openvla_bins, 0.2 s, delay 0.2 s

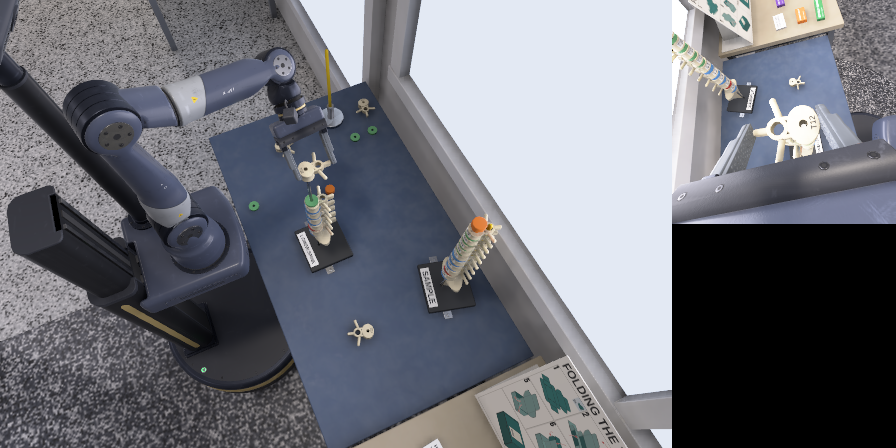R -47 -128 985, 35 84 41, -87 45 -19, 76. Base. Camera 1287, -3 -42 -91

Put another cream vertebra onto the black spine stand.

129 139 151 128 128 128 152 128 128 128
